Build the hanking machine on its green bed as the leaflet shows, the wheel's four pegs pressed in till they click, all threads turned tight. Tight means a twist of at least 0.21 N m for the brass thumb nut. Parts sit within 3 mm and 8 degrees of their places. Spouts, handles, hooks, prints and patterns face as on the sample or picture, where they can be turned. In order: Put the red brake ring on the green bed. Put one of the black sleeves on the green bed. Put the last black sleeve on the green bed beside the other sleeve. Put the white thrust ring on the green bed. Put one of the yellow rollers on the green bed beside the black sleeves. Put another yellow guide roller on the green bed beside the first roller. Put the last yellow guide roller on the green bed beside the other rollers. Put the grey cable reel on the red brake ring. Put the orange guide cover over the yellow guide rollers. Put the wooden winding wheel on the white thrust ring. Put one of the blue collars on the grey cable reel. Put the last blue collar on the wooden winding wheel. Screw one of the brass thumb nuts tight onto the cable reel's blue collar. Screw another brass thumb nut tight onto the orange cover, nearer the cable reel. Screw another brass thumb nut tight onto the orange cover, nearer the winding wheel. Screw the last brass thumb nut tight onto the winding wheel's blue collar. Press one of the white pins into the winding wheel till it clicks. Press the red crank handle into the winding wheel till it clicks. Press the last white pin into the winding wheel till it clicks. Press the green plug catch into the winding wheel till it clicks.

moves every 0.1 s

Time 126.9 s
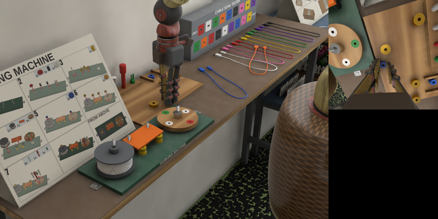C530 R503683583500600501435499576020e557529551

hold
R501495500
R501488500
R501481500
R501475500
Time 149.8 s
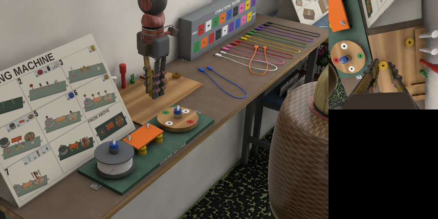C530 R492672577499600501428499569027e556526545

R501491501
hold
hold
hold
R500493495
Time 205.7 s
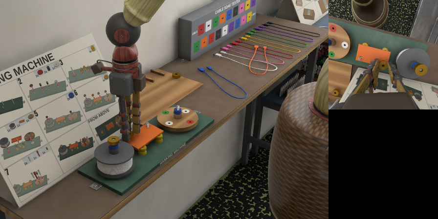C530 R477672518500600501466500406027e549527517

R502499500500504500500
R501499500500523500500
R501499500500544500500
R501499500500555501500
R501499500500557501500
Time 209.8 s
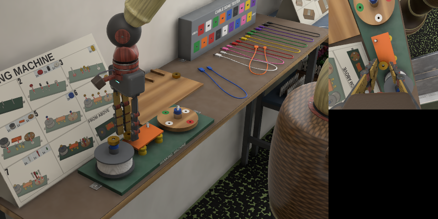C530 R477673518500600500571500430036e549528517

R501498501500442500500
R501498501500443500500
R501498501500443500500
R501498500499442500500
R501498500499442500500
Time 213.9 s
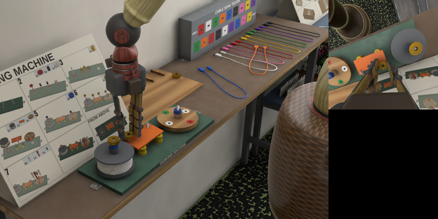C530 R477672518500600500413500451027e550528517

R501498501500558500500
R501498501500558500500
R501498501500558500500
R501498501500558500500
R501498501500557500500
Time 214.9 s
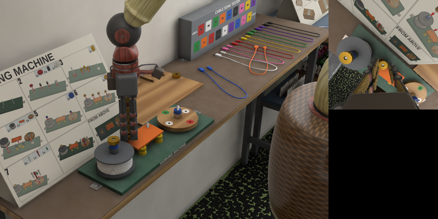C530 R477673518499600500498500600027e549528517

R501498501500558500500
R502498501500557500500
R502498501500557500500
R502498501500558500500
R502498501500558500500
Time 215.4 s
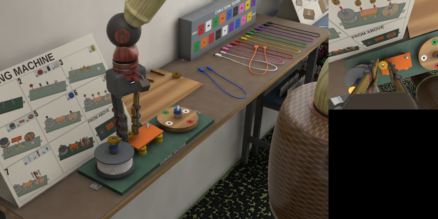C530 R477673518499600500585501553027e550528517

R502498501500558500500
R502498501501558500500
R502498501501558500500
R502498501500557500500
R502498501500557500500
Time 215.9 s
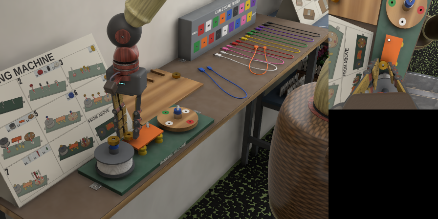C530 R477673518499600500589501455027e550528517

R502498501500558499500
R502498501501558499500
R502498500501554499510
R502498501500534500509
R502498501500514500500
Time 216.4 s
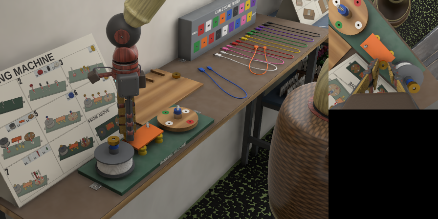C530 R477673518499600500520500402027e550528517

hold
hold
R501498500500499500500
hold
hold
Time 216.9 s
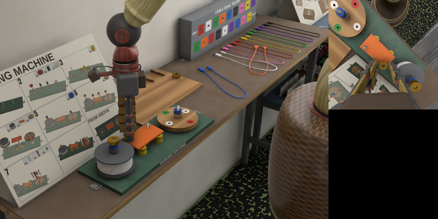C530 R477673518500600500518500402036e549528517

hold
hold
hold
hold
hold
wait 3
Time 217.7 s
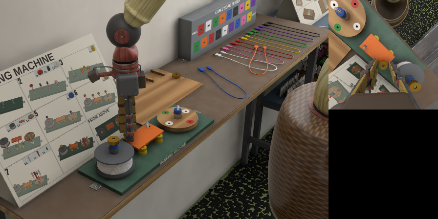C530 R477673518500600500518500402036e549528517

hold
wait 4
R502498501500477500500
R502498501500455500500
R502498501500444500500
R501499500500443501500
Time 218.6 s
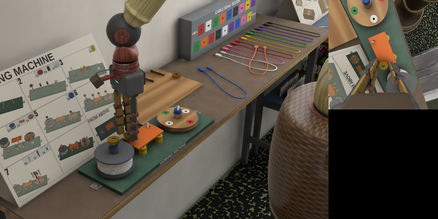C530 R477673518500600500563500423036e550528517

R501499500500442501500
R502498501500442500500
R501498501500442500500
R501498501499443500500
R501498500500443500500
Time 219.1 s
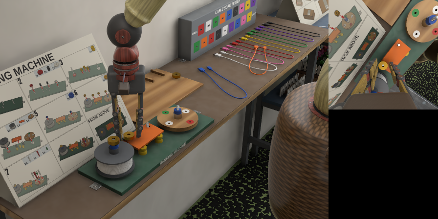C530 R477673519499600500599501514036e550528517

R501498501500442500500
R501498500500442500500
R501498500500443500500
R501498500500443500500
R501498500500442500500
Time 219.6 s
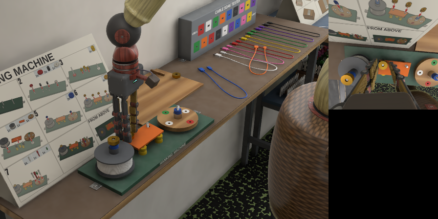C530 R477673519499600500539500592036e550528517

R501499500500442500500
R501498500500442500500
R501498500500442500500
R501498500499443500500
R501499500499443500500
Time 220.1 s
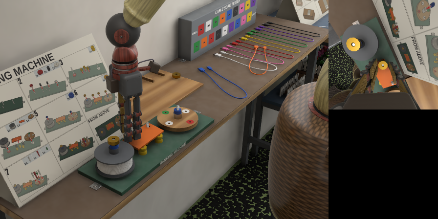C530 R476673518500600500441500581036e549528517

R501499500500442500500
R502498500500442501500
R502498499500443501500
R502498500500443500500
R502498500500442500500
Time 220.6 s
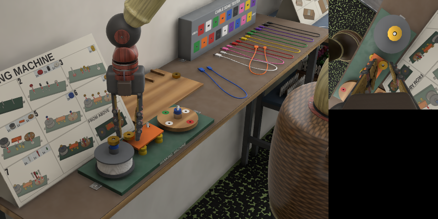C530 R477673518500600500400500492036e549528517

R502498500500442500500
R502498500500442500500
R502498500500443500500
R502498500499446500500
R502498500499465500500
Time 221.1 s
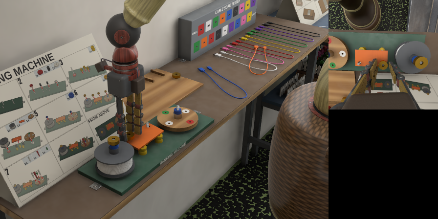C530 R477673518500600500455500411036e549528517

hold
R501498501500498501500
R501498501500500501464
hold
hold
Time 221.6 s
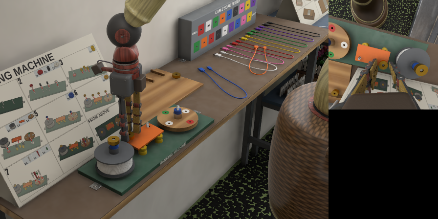C530 R477673518499600500466500406036e550528517

hold
hold
hold
hold
hold
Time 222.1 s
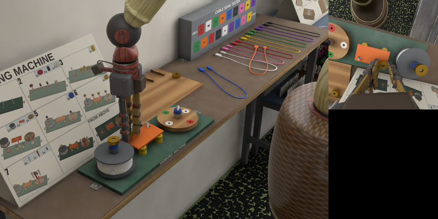C530 R477673518499600500466500406027e550528517

hold
hold
R502498500500504500500
R502499500500523500500
R501499500500544500500
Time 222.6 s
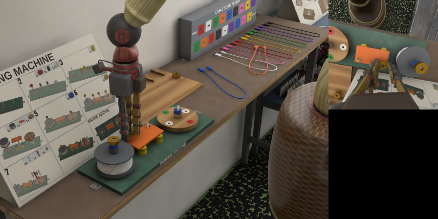C530 R477673518499600500454499411027e550528517

R501499500500555500500
R501499501500557499500
R501499501500557499500
R501499501500558500500
R501499501501558500500
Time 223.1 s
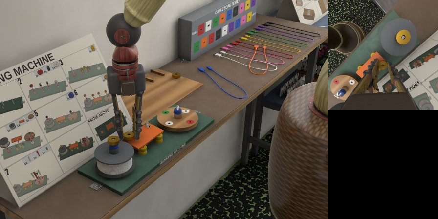C530 R477673518499600500400499491027e550528517

R501499501500558499500
R501499501500558500500
R501499501500558500500
R501499501500557500500
R501499501500557500500
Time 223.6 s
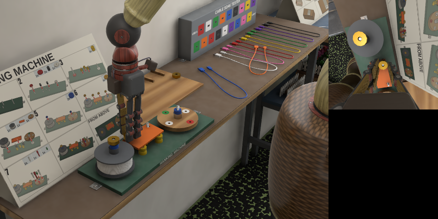C530 R477673518499600500441499580027e549528517

R501499501500558500500
R501499501500558500500
R501499501500558500500
R502499501500558500500
R502499501500558500500
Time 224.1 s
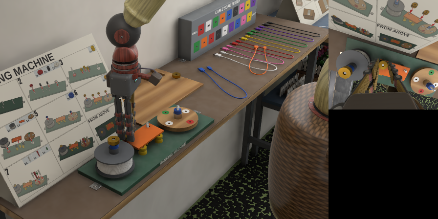C530 R477673518500600500538500592027e549528517

R502498501500557500500
R502498501500557500500
R502499501501558500500
R502499501501558500500
R502499501501558500500
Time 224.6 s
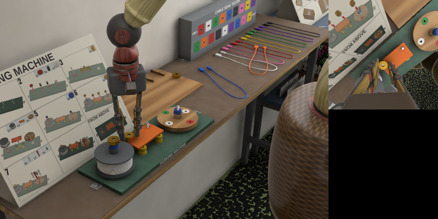C530 R477673518499600500599501515027e550528517

R502499501500558500500
R502499501500558500500
R502499501500557500500
R502499501500557500500
R502498500500558499500
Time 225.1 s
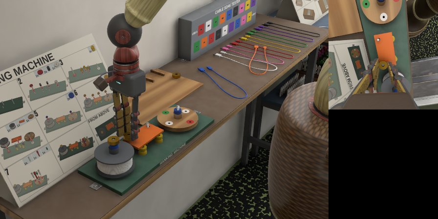C530 R477673518499600500564501423027e550528517

R502498500500554499510
R502498501500535500509
R502498501
hold
hold
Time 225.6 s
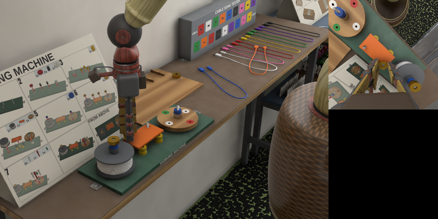C530 R477673518499600500517500402029e550528517

hold
hold
hold
hold
hold
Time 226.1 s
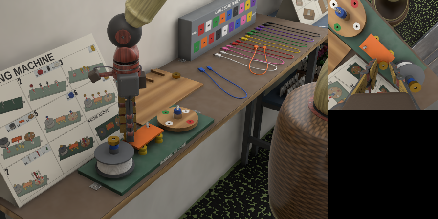C530 R477673518499600500518500402036e550528517

R501498500500478500500
R501498501500456500500
R501499501500445500500
R502499501500444500500
R502498500500443500500
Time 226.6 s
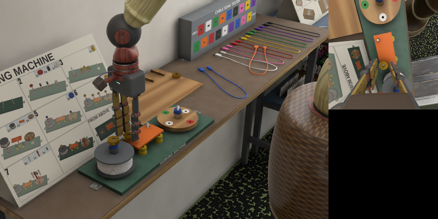C530 R477673519499600500577500436036e549528517

R502498500500443500500
R501498501500444500500
R501498501500444500500
R501498501500444500500
R501498500499444500500
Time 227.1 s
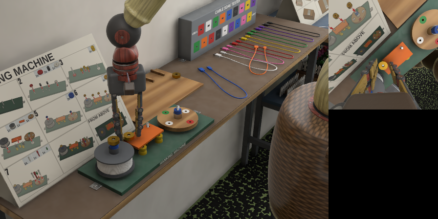C530 R477673519500600501595500531036e550528517

R501498500499443500500
R501498501500443500500
R501499500500444500500
R501498500500444500500
R501498500500444500500
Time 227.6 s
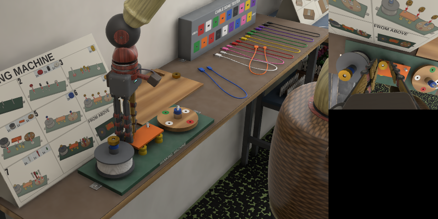C530 R477673519500600500525500597036e549528517

R501498500500443501500
R501498500499443500500
R501498500500444500500
R501498500500444500500
R502499499500444500500
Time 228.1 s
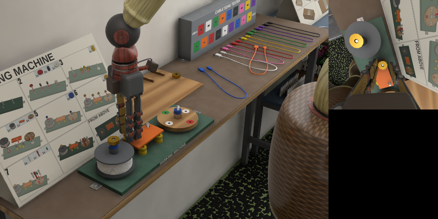C530 R476673518500600500431500573036e549528517

R502498499499444500500
R502498500499443501500
R501498501500443501500
R502498500500444500500
R502499499500444500500
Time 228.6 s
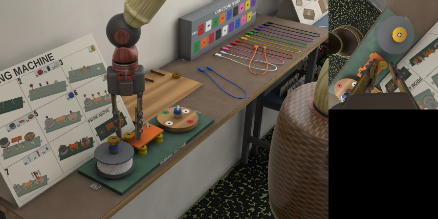C530 R477673518500600500402500481036e549528517

R502499500500447500500
R502498500500466501500
R501497500500487500500
R502498500500498500500
R501499501500500500464
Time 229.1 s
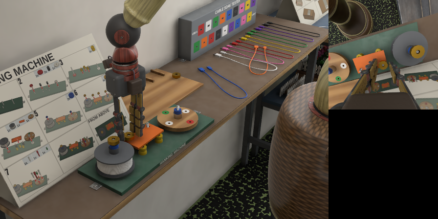C530 R477673518500600500423500436036e549528517

hold
hold
R502498500
hold
hold
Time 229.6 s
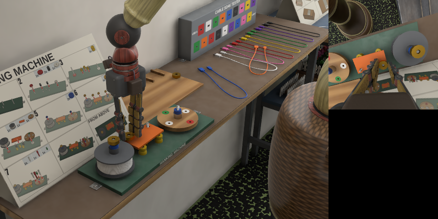C530 R477673518500600500423500436028e549528517

hold
hold
hold
hold
R502498500500504500500
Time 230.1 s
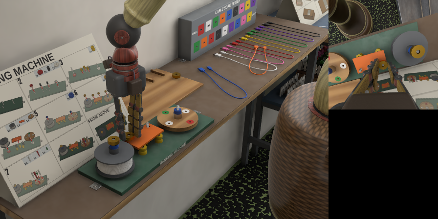C530 R477673518499600500423500436027e549528517

R502498500500522500500
R501498500500542500500
R501498501500553500500
R501498501500555500500
R501498501500555500500
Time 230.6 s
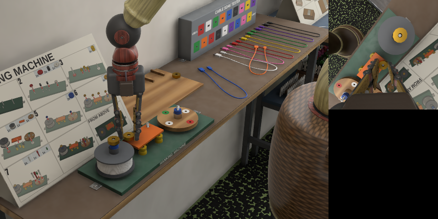C530 R477673518499600500400499499027e549528517

R501498501500555500500
R501498501500555500500
R501498501500556500500
R501498501500556500500
R501498501500555500500
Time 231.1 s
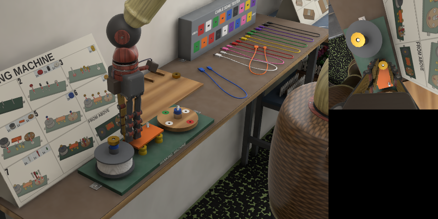C530 R477673518499600500444500583027e549528517

R501498501500555500500
R501498501500555500500
R501498501500555500500
R501498501500556500500
R501498501500556500500
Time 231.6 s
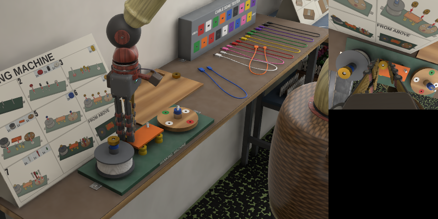C530 R477673518499600500538500592027e549528517

R502498501500555500500
R502498501500551500500
R502498501501546500500
R502498501501544500500
R502498501500544500500
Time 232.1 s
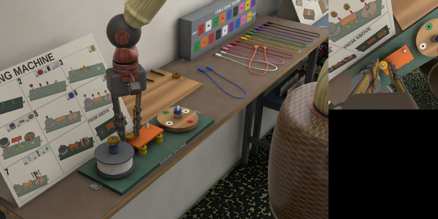C530 R477673518500600500596500529027e549528517

R502498502500545500500
R502498502501545500500
R502498503501545500500
R503498502501545500500
R503498502501546500500
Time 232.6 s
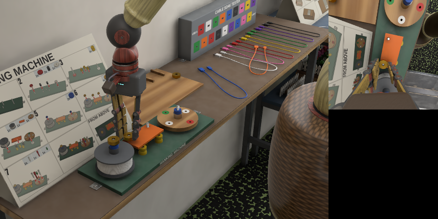C530 R476673518499600499589501454028e550528517

R503498502501544499500
R502498501500528499500
hold
hold
hold
R502499501501501500510
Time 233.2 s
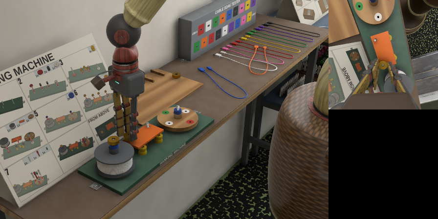C530 R477673518500600499563500423027e550528517

R502499501501501500509
hold
hold
hold
hold
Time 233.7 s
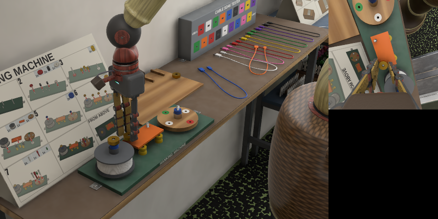C530 R477673518500600500563500422034e549528517

R502498500
hold
R501494500
R501487500
R502482502
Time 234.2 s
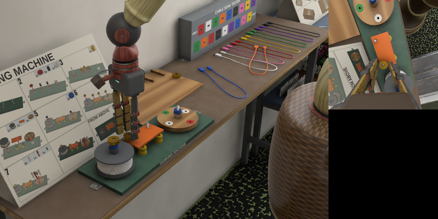C530 R477671518500600500563500422036e550527517

R503481505
R505483515500499500504
R509485527500498500500
R513490540500496500500
R516493548500494500500
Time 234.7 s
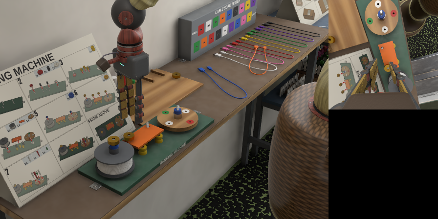C530 R480664529499600500565501424036e556523521

R517495552500493500500
R518497553500492500500
R518498553501491500500
R518499553501490500500
R517499553501490500500
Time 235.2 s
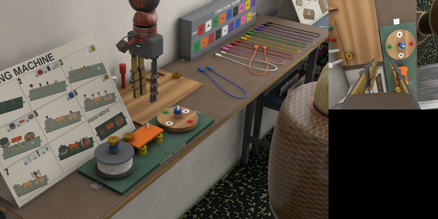C530 R488663556499600500575500434040e561521533

R518500553501491500500
R518500553501491500500
R517500553501491500500
R517500553501491500500
R517500553501491500500
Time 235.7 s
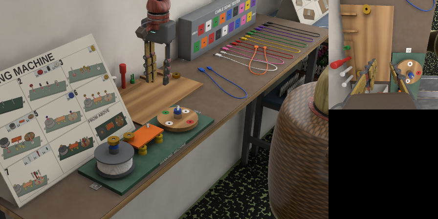C530 R497664583499600500585501447040e563523546

R517501552501491500500
R517501552501491500500
R517502550501491500500
R516502548501491500500
R515504546501493500500
